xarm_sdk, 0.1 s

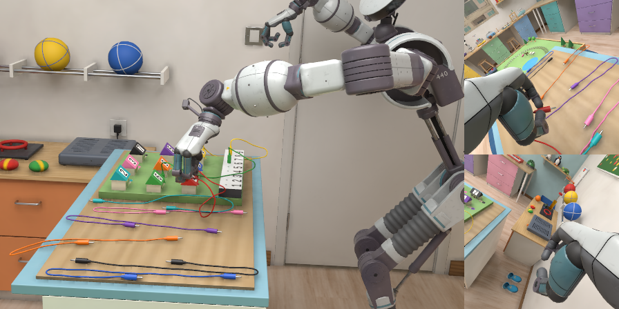R 523 -457 402, -1 1 -100, 100 0 -1, 8, tips 24 38 133, 27 78 136, 8 54 93. L 720 557 133, 7 -2 -100, -29 -96 0, 0, tips 24 -44 133, 27 -71 136, 9 -56 81. Base. Camera 457 2134 688, 8 -96 -28, -99 -10 5
right.set_servo_cartesian([522.6, -456.8, 401.5, -179.7, -0.3, 90.0])
right.set_gripper_position(57)
right.move_thumb(24.4, 38.0, 133.3)
right.move_index(26.5, 78.4, 135.6)
right.move_middle(8.5, 54.2, 92.8)
left.set_servo_cartesian([720.0, 557.2, 133.4, 179.9, -4.1, -16.8])
left.set_gripper_position(0)
left.move_thumb(24.2, -44.4, 133.1)
left.move_index(27.2, -70.9, 135.6)
left.move_middle(8.7, -55.7, 80.6)
base.move(0.0, 0.0, 0.0)

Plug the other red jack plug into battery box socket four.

right.set_servo_cartesian([522.7, -456.7, 401.3, -179.7, -0.3, 90.0])
right.set_gripper_position(56)
right.move_thumb(24.4, 38.7, 132.6)
right.move_index(26.6, 78.3, 135.6)
right.move_middle(8.4, 54.3, 92.1)
left.set_servo_cartesian([713.4, 533.6, 138.0, 179.8, -0.1, -26.2])
left.move_thumb(25.0, -48.2, 131.3)
left.move_index(28.0, -67.1, 133.6)
left.move_middle(8.8, -55.7, 80.7)
